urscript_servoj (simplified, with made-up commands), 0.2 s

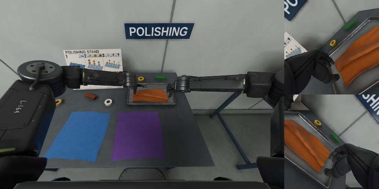R joints 102 45 -122 108 49 -52 83, 562 -181 91, 1 0 -100, 100 0 1, 30, tips 13 18 104, 18 61 105, 3 60 105, -11 61 102, -23 62 91. L joints 96 22 -114 93 53 -61 88, 591 48 92, 1 0 -100, -100 -1 -1, 31, tips 13 -17 105, 18 -61 106, 3 -61 105, -11 -61 102, -23 -63 92. Torso joints 746. Base. Head 0 48. Camera 133 -1 564, 67 0 -75, 0 -100 0
right: servoj([1.7846, 0.7826, -2.1355, 1.8843, 0.8530, -0.9088, 1.4528])
right: rq_move(160)
right: set_thumb([0.013, 0.018, 0.104])
right: set_index([0.018, 0.061, 0.105])
right: set_middle([0.003, 0.060, 0.105])
right: set_ring([-0.011, 0.061, 0.102])
right: set_little([-0.023, 0.062, 0.091])
left: servoj([1.6730, 0.3918, -1.9849, 1.6312, 0.9242, -1.0571, 1.5394])
left: rq_move(158)
left: set_thumb([0.013, -0.017, 0.105])
left: set_index([0.018, -0.061, 0.106])
left: set_middle([0.003, -0.061, 0.105])
left: set_ring([-0.011, -0.061, 0.102])
left: set_little([-0.023, -0.063, 0.092])
set_torso([0.746])
set_base([0.000, 0.000, 0.0000])
set_head([-0.0014, 0.8376])

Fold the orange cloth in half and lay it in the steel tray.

right: servoj([1.7909, 0.7819, -2.1369, 1.8787, 0.8767, -0.9077, 1.4344])
right: rq_move(159)
left: servoj([1.6751, 0.3930, -1.9827, 1.6267, 0.9425, -1.0577, 1.5251])
left: set_middle([0.003, -0.061, 0.106])
left: set_little([-0.024, -0.062, 0.092])
set_base([0.000, 0.000, -0.0001])
